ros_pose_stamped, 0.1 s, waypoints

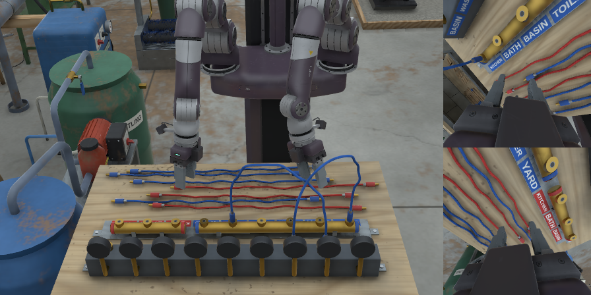R 470 -266 96, 6 -10 -99, 93 -35 9, 50. L 481 97 98, 20 25 -95, -70 -64 -32, 50. Base. Camera 1736 -16 1084, -82 -9 -57, -7 100 -5
right_pose: {position: {x: 0.4697, y: -0.2657, z: 0.0958}, orientation: {x: 0.822, y: 0.567, z: -0.002, w: 0.058}}
right_gripper: {position: 0.0502}
left_pose: {position: {x: 0.4808, y: 0.0975, z: 0.0980}, orientation: {x: -0.904, y: 0.394, z: -0.043, w: 0.158}}
left_gripper: {position: 0.0502}
base: {forward: 0.0000, left: 0.0000, turn_left: 0.000}

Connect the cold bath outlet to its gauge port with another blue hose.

right_pose: {position: {x: 0.4376, y: -0.3121, z: 0.0878}, orientation: {x: 0.781, y: 0.605, z: -0.092, w: 0.123}}
left_pose: {position: {x: 0.4463, y: 0.1061, z: 0.0898}, orientation: {x: -0.845, y: 0.500, z: 0.047, w: 0.185}}
base: {forward: -0.0001, left: -0.0002, turn_left: 0.000}
